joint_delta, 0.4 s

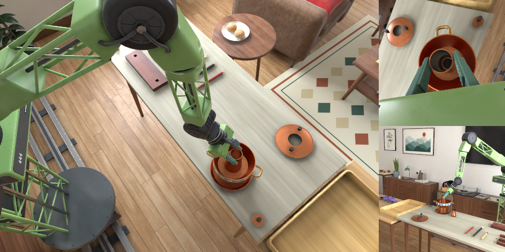R joints 6 58 115 -151 32 -4, 900 -149 171, 53 -32 -78, -53 -85 -2, 49. Torso joints 866. Camera 676 -482 1109, 7 47 -88, 98 -21 -3

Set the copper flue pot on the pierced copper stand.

R500501502492506509516
